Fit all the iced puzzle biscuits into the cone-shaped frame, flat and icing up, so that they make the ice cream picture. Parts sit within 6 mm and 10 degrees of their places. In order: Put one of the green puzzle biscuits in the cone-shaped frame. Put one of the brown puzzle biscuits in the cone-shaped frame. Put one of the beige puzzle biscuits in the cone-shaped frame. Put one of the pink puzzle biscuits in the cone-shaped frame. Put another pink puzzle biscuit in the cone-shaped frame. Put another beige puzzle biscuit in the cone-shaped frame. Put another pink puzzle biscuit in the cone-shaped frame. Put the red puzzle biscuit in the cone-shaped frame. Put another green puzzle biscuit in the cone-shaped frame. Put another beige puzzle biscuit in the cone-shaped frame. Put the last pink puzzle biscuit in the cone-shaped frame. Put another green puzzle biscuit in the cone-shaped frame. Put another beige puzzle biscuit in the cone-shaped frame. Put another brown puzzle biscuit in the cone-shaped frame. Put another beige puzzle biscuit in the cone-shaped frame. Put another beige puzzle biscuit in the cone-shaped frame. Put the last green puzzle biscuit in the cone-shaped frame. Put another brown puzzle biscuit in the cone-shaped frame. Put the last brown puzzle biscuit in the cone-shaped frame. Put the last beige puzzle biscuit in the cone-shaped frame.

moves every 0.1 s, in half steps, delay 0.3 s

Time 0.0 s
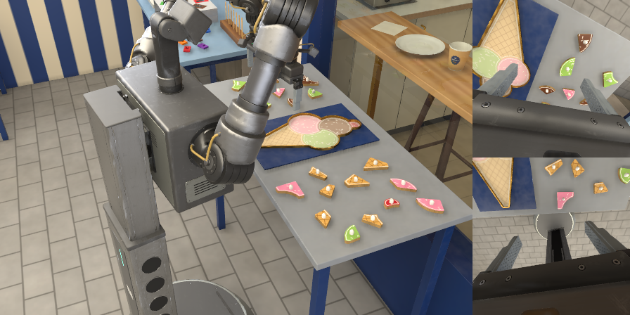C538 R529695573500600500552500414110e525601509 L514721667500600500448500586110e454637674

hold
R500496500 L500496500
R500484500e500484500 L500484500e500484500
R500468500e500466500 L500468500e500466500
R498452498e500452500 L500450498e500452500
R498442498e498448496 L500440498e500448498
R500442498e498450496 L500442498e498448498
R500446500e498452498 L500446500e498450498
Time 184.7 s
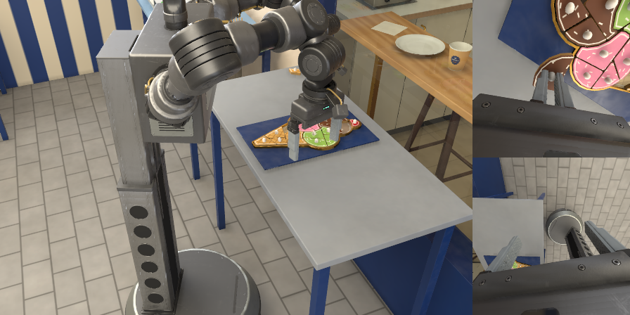C538 R539668476500600500419500441110e484596445 L577758673500600500423500437012e533661705

L555508419500540498500
L543510437500534500500
L533512454500526500500
L522512470500516500500
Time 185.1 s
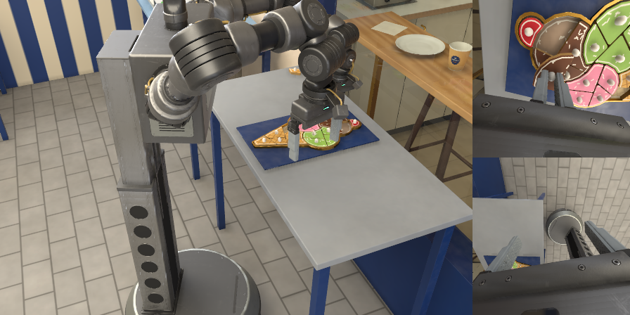C538 R539668476500600500419500441110e484596445 L589759655500600500407500462012e546661688

L512508482
L506504492
L502500498498502498500
hold
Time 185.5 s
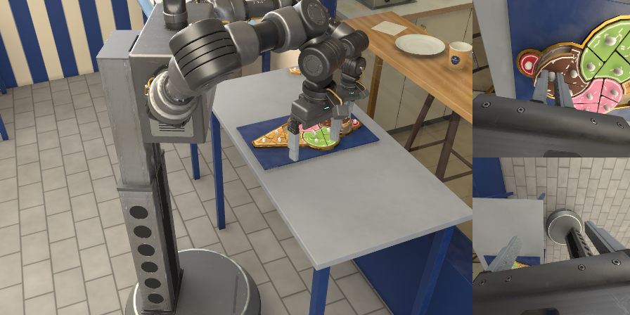C538 R539668476500600500419500441110e484596445 L594761648499600501403500474012e551662679

L500498500500500500500
hold
hold
L500504500
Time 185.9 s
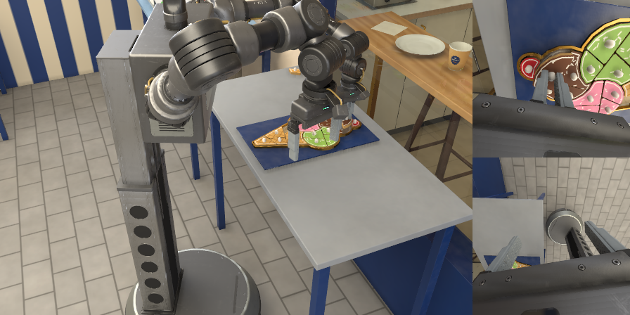C538 R538668476500600500419500441110e484596445 L595761648500600500403500475012e551662679

L498510502
L498518502
L498524502
L500528500
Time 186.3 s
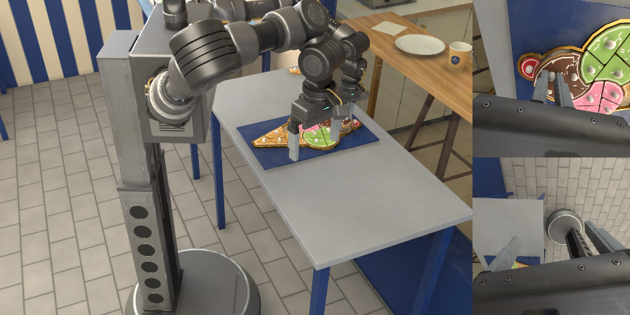C538 R539668476500600500419500441110e484596445 L595762648500600500403500475012e551663678

L500526500
L500520498
L500514500
L500508500
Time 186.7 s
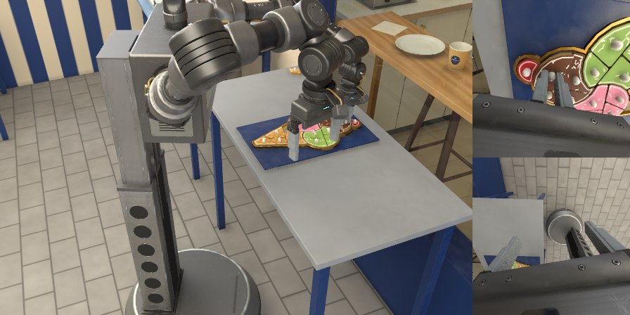C538 R539668476500600500419500441110e484596445 L595767648500600500403500475012e551666677

hold
hold
L500500500500500500507
hold
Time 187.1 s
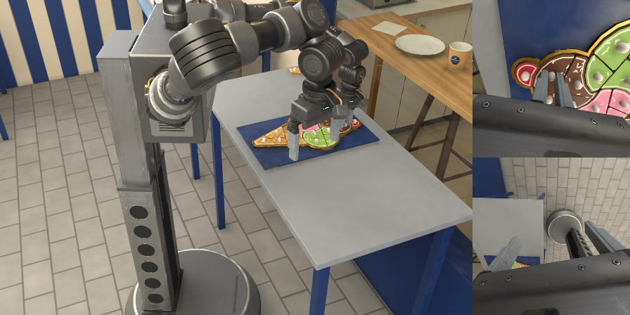C538 R538668476500600500419500441110e484596445 L595769648500600500403500475012e551667677

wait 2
L498498500
L498488500
L500476502
L498466508500498500500
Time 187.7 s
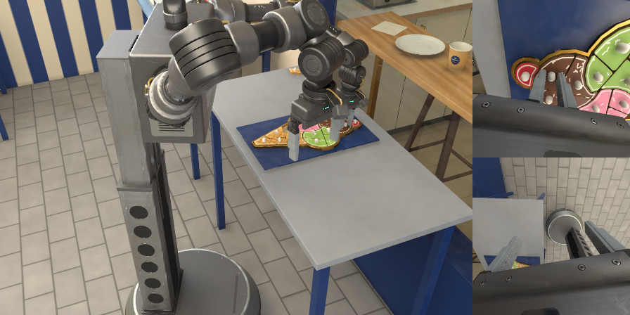C538 R539668476500600500419500441110e484596445 L595769648500600500403500475019e551667677

L492460516500494500500
L486462534500490500500
L479466556500484500500
L471478580500476500500
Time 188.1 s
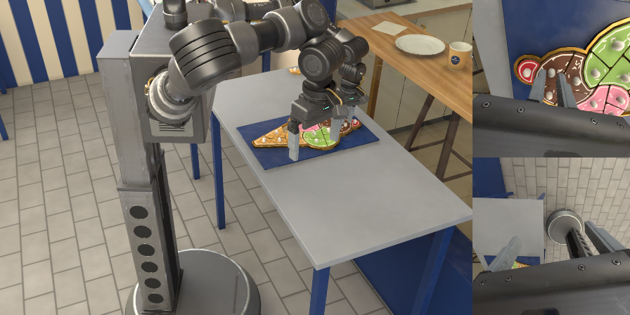C538 R539668476500600500419500441110e484596445 L594764649500600500403500474019e550664679

L465486600498472500500
L458496617500468500500
L456498625500466500500
L454500627500466500500
